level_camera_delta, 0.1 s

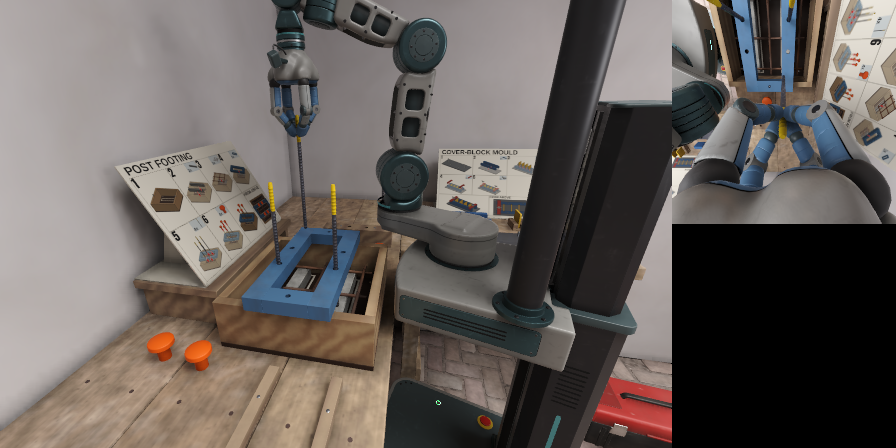R -90 55 730, 1 100 1, -53 0 85, 3, tips 0 -13 156, 11 0 157, 0 9 157, -10 0 157. Base. Camera 470, -1 37 93, 100 3 0

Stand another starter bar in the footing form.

R483508469499500501497t500532476i455498457m500457459r545498457 B500500500
